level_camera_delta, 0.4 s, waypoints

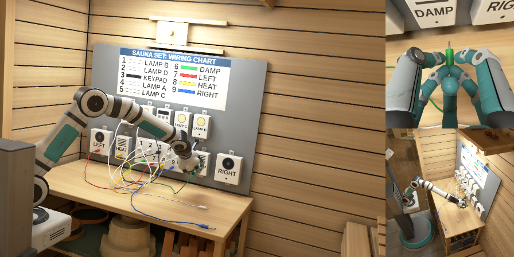R 63 501 1703, 33 70 63, 24 58 -78, 18, tips 0 -24 147, 24 -8 147, 5 3 145, 13 -17 93, -5 -4 145. Base. Camera 609, 2 17 98, 99 -11 0

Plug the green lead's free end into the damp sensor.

R500514538494487502499t500500500i500500500m492493493r500500500l509505493
